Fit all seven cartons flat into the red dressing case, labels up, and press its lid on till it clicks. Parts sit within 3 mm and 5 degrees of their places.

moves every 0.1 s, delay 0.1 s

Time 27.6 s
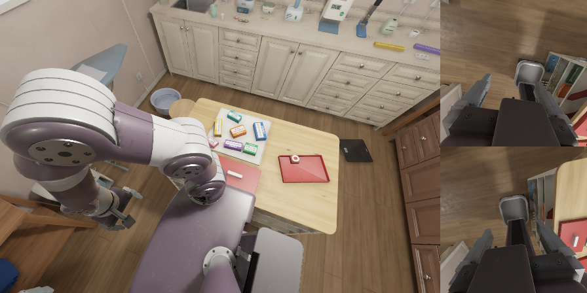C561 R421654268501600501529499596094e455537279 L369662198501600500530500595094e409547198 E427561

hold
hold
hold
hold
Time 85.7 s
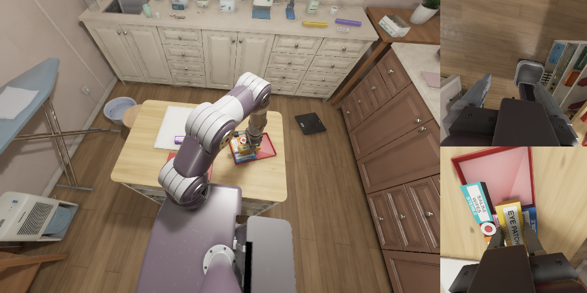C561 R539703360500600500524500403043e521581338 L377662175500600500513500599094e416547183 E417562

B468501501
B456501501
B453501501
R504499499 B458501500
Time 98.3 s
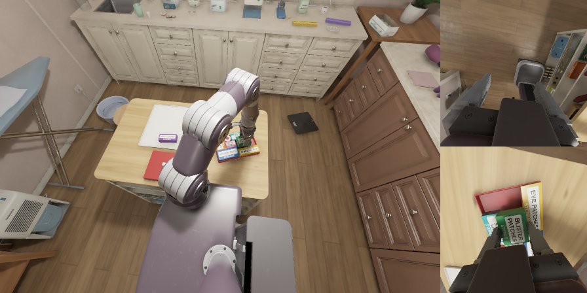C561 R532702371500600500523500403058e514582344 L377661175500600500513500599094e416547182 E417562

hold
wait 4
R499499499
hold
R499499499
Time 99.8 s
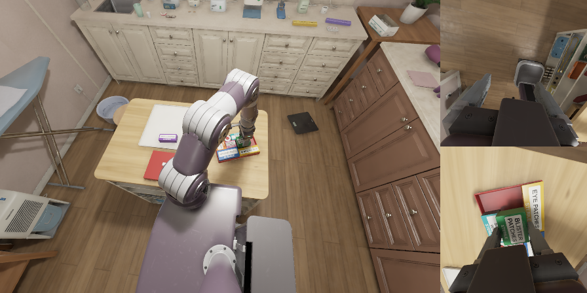C561 R531703371500600500524500403058e514583344 L377662175500600500513500599094e416547182 E417562

R500504499
R500504499
R500505499
R500505499
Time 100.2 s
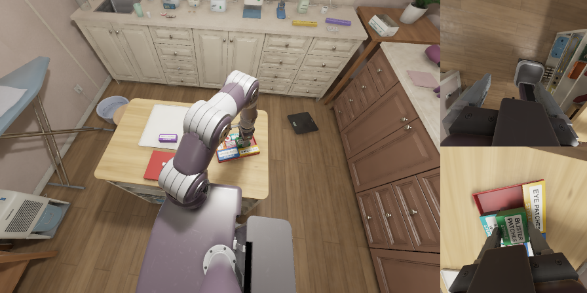C561 R531706371500600500524500403058e514586345 L377662175501600500513500599094e416547182 E417562

R500505499
R500505499
R499505499
R499505499
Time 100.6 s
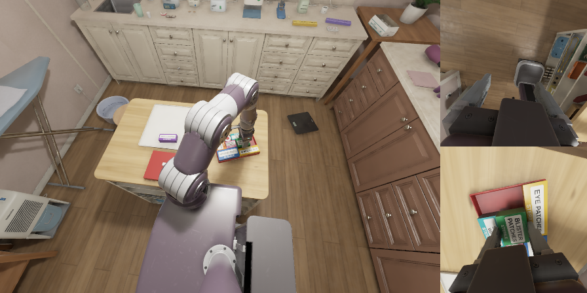C561 R531708371500600500524500403058e515587345 L377662175501600500513500599094e416547182 E417562

R499504499
R498503499500500500500
hold
R499500499500500500508
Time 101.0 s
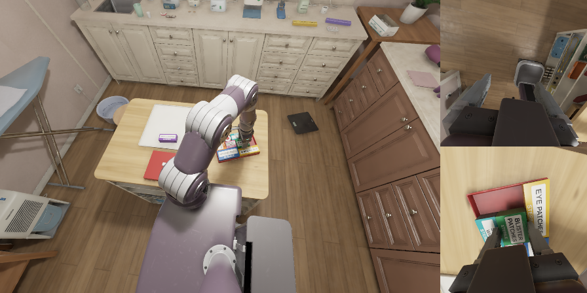C561 R531710371500600500524500403058e515589346 L377662175501600500513500599094e416547182 E417562

hold
hold
hold
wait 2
R497490499
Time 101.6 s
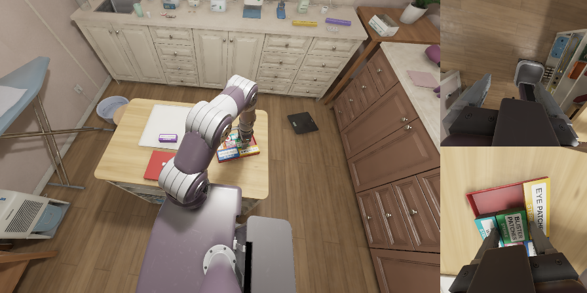C561 R530710371500600500524500403066e515589346 L377662175501600500513500599094e416547182 E417562

R491482500500501500500
R474480502500502500500
R457484504501503500496
R447491505501504500500
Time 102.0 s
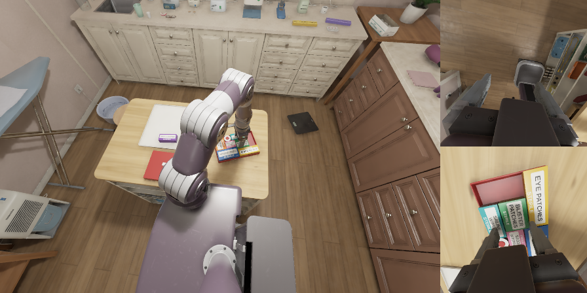C561 R520703372501600500521500402061e507582347 L377662175500600500513500599094e415547183 E417562

R443496505500504501495
R442499504500504501500
R442499505500504501500
R442500505500504501500
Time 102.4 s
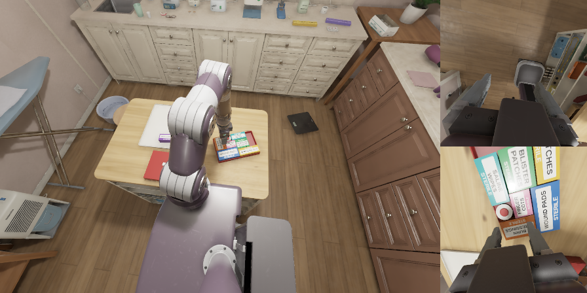C561 R497702374501600500515500401056e492579351 L378662175501600500513500599094e416547182 E417562

R442500504500504501500
R442499504500504501500
R442499504500504501500
R442499504500504502500
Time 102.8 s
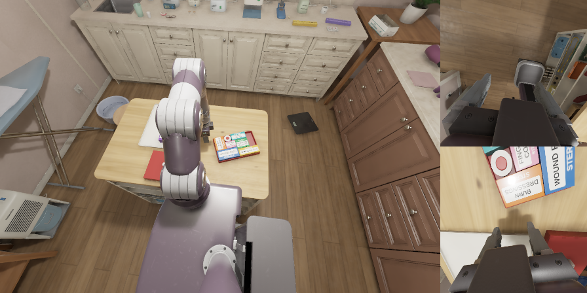C561 R476702376501600500510500400056e478579352 L378662175501600500513500599094e416547182 E417562

R442499504500504502500
R442499505500504501500
R442499505500504501500
R442500504500504501500
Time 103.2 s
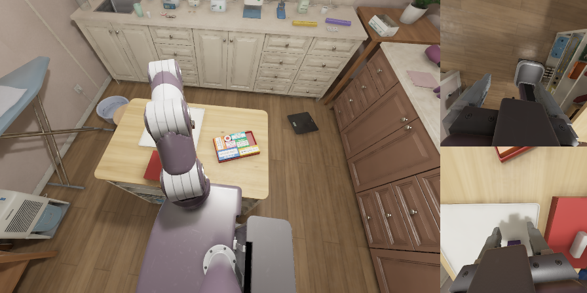C561 R450702378501600500503500400056e457581351 L378662175501600500513500599094e416547182 E417562

R443500504500504501500
R447500504500503501500
R454501504501503502500
R467503502
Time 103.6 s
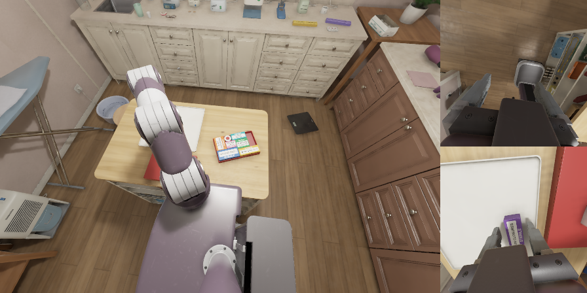C561 R428703380501600500498500400056e444585349 L378662175501600500513500599094e417547182 E417562

R479504501500502501500
R490503500
hold
hold
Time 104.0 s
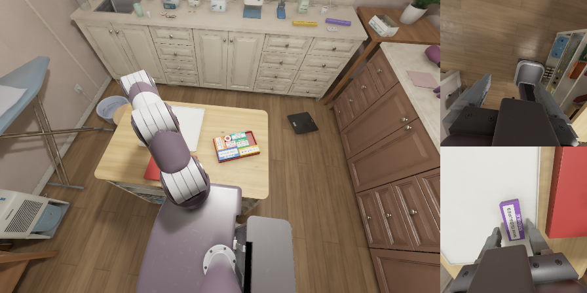C561 R422705380501600500496500400056e441587349 L378662175501600500513500599094e417547182 E417562

hold
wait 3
R502499500
hold
hold
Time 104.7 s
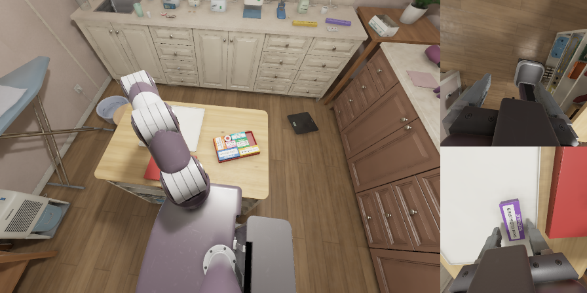C561 R422705381500600500497500400056e441588349 L378662175501600500513500599094e417547182 E417562

hold
R501506498500500500497
R502514498
R502515499
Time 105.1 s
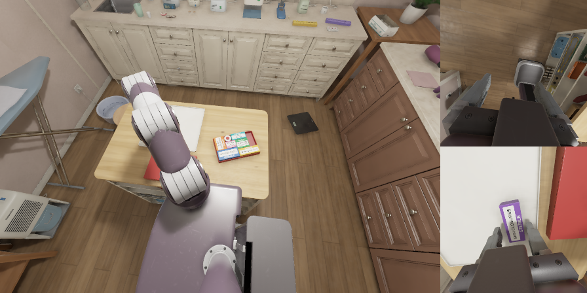C561 R423708380500600500496500400053e441590349 L378662175501600500513500599094e416547183 E417562

R502512500
R501507500
R501503499
hold
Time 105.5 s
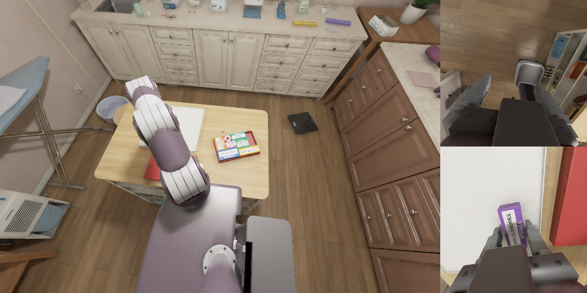C561 R423712381500600500496500400053e441594350 L378662175501600500513500599094e416547182 E417562

hold
R501499499500500500496
hold
hold
R500499499500500500496
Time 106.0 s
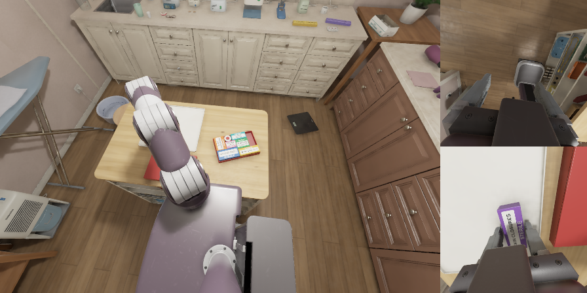C561 R423712381500600500496500400049e441594350 L378662175501600500513500599094e416547182 E417562

hold
R501499499501500501496
hold
R501499499500500500497
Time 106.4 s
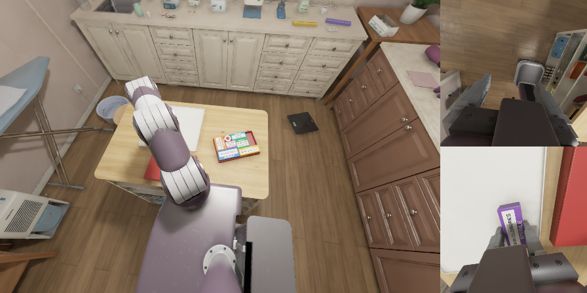C561 R423712381500600501496501400043e441593350 L378662175501600500513500599094e417547182 E417562

hold
R501499499500500500497
hold
hold
R501489499
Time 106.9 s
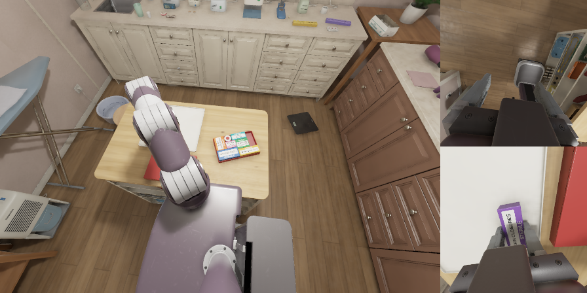C561 R423712381500600500496500400043e441594350 L378662175501600500513500599094e416547182 E417562

R502479499
R507467499500503500500
R516462498500507500500
R532469499500512500500
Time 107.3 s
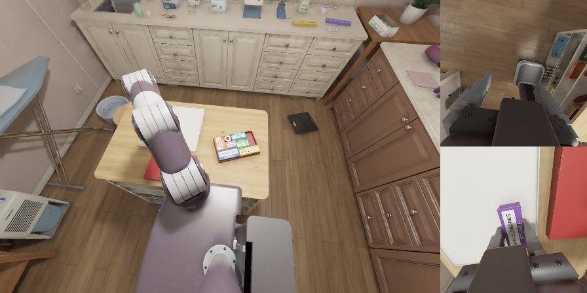C561 R426700380500600501492501400043e444583348 L378662175501600500513500599094e417547182 E417562

R547482499500515500500
R555492499499516500500
R556497499499516499500
R556500499500516499500
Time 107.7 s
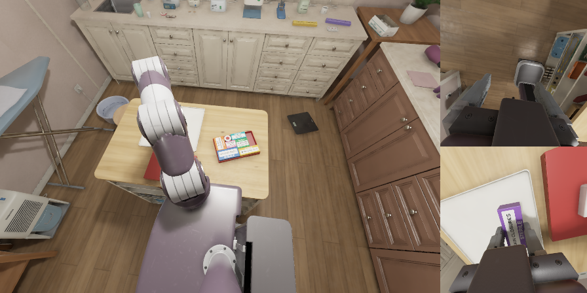C561 R443695380499600500473500404043e453576349 L378662175501600500513500599094e416547182 E417562

R556499499500516499500
R556499498500516499500
R556499499500517499500
R557499499500517500500
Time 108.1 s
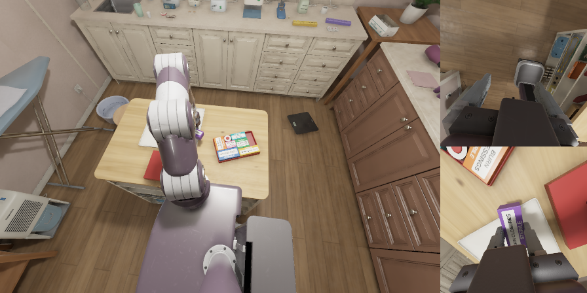C561 R469695380500600500449500414043e471574351 L378662175501600500513500599094e416547182 E417562

R557500498500516500500
R557500498500516499500
R557499498500516499500
R557499498500517499500
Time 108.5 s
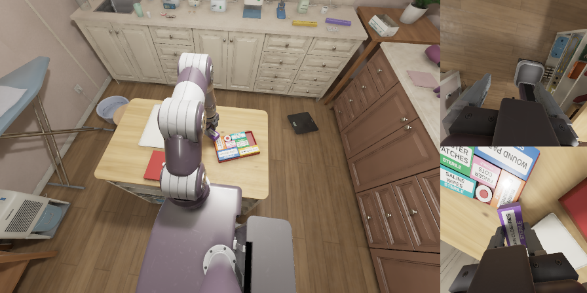C561 R491696380499600500430499428043e487575350 L378662175501600500513500599094e416547182 E417562

R556499498500517499500
R556499499500516499500
R556499498500516499500
R556499498500516499500
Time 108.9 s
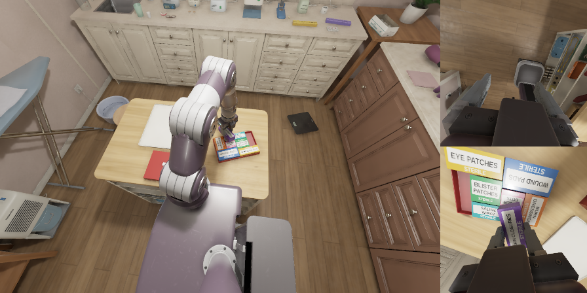C561 R514695380499600500415499447043e502577348 L378662175501600500513500599094e416547182 E417562

R556500498500516499500
R555501499500516499500
R551504498500515499500
R542508498501513499500
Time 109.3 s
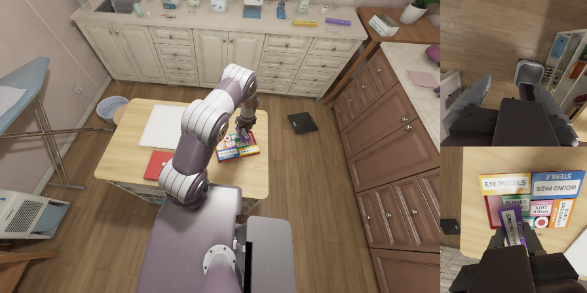C561 R534696380499600500406499465043e512580346 L377662175501600500513500599094e416547182 E417562

R531512499501511499500
R517513499
R506511500500502499500
R500506499
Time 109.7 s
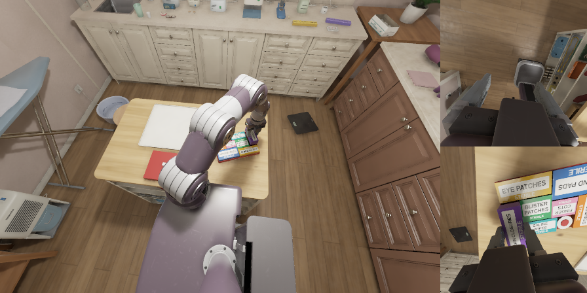C561 R544702379500600500403500477043e519589345 L377661175500600500513500599094e415547182 E417562

hold
hold
hold
hold
hold
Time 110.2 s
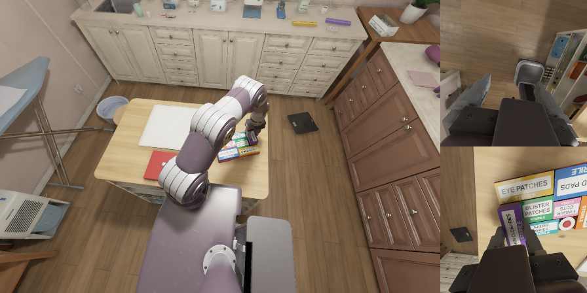C561 R544702380500600500403500477043e519589345 L377662175500600500513500599094e416547182 E417562

hold
R499499500
hold
R499499499
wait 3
R499500500
R499502500499500500500
R500504500
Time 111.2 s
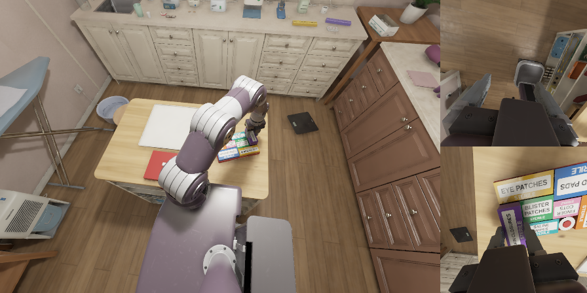C561 R544703380500600500403500477043e519589345 L377662175500600500513500599094e416547182 E417562

R500504499
R500504499
R500505499
R499505499
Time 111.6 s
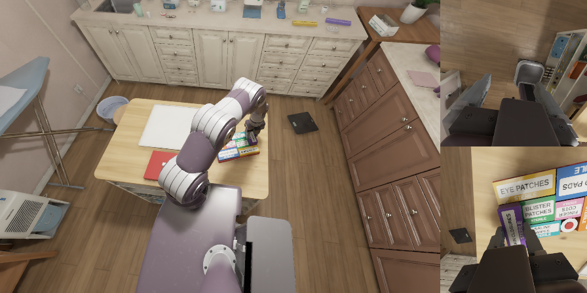C561 R544705380500600499403500477043e519592346 L377662175500600500513500599094e416547182 E417562

R499504499
R499505499
R500505499
R500505499
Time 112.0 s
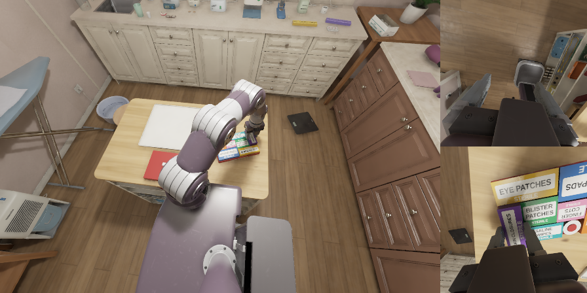C561 R544708380500600499403500477043e520594346 L377662175500600500513500599094e416547182 E417562

R500504499
R500504499
R500503499
R499502499
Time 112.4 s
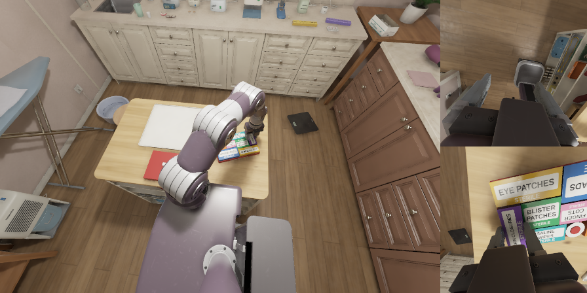C561 R544710380500600499403500477043e520596346 L377662175500600500513500599094e416547182 E417562

R499500499500500500508
hold
R500499499
hold
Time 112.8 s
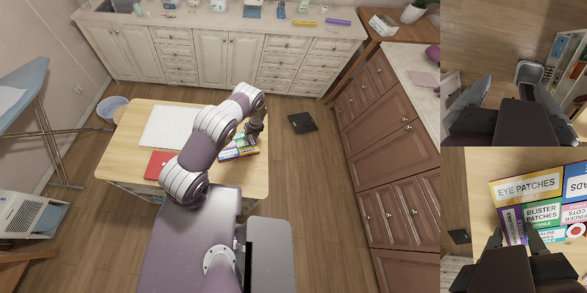C561 R544711380500600499403500477051e520597346 L377662175500600500513500599094e416547182 E417562

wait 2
R497489500501499500500
R492480502501496500500
R477476506501493500500
R460480510500490500496
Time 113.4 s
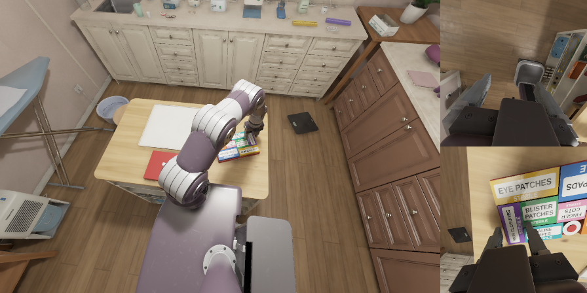C561 R541706380500600500404500473051e517590347 L377661175500600500513500599094e415547182 E417562

R449486511500489500500
R444493510500488500500
R443497507500488500500
R442499503500488501500
